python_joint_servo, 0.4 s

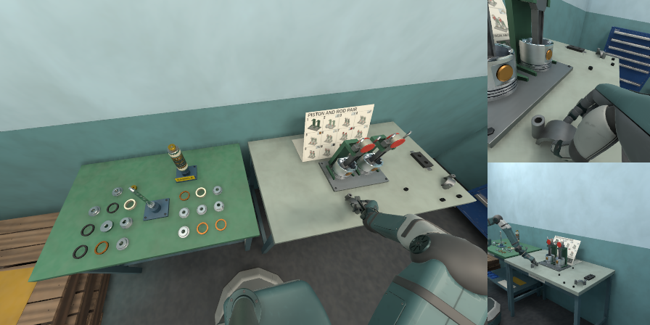R joints -37 63 89 -19 44, 579 436 37, -3 50 -86, 100 6 0, 16, tips 15 24 124, 16 67 125, 6 44 69. Torso joints 701. Base. Head 79 55. Camera -46 244 841, 11 56 -82, 98 -19 0
arm.servo_j([-0.649, 1.097, 1.562, -0.330, 0.766])
arm.gripper.move(0.016)
arm.move_thumb(0.015, 0.024, 0.124)
arm.move_index(0.016, 0.067, 0.125)
arm.move_middle(0.006, 0.044, 0.069)
torso.move(0.701)
base.move(0.000, 0.000, 0.000)
head.move(1.381, 0.961)

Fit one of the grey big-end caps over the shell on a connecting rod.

arm.servo_j([-0.650, 1.048, 1.593, -0.313, 0.766])
arm.gripper.move(0.001)
arm.move_thumb(0.017, 0.044, 0.119)
arm.move_index(0.018, 0.048, 0.119)
arm.move_middle(0.006, 0.044, 0.065)
